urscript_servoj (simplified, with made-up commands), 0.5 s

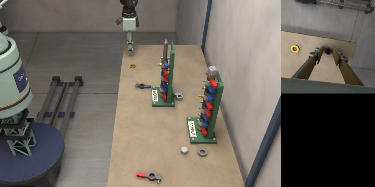R joints -36 58 98 0 23 35, 685 466 37, 0 0 -100, -2 100 0, 45. Torso joints 159. Base. Camera 777 -1170 977, -1 78 -63, 100 1 -1
servoj([-0.6196, 1.0187, 1.7178, -0.0075, 0.4026, 0.6102])
rq_move(190)
set_torso([0.159])
set_base([0.000, 0.000, 0.0000])

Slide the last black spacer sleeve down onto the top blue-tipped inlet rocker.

servoj([-0.6190, 1.0203, 1.7187, -0.0078, 0.4000, 0.6097])
rq_move(226)
